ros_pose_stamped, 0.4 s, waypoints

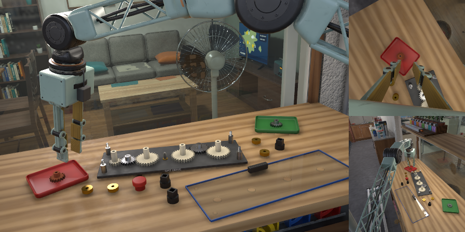R 666 918 91, 13 17 -98, 77 -63 0, 46. Base. Camera -226 816 495, 91 -22 -36, -26 -96 -7
pose: {position: {x: 0.6659, y: 0.9184, z: 0.0914}, orientation: {x: -0.898, y: -0.426, z: -0.096, w: 0.047}}
gripper: {position: 0.0455}
base: {forward: 0.0000, left: 0.0000, turn_left: 0.000}

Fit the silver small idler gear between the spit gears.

pose: {position: {x: 0.6799, y: 0.7735, z: 0.0954}, orientation: {x: -0.927, y: -0.360, z: -0.096, w: 0.039}}
base: {forward: 0.0000, left: -0.0001, turn_left: 0.000}
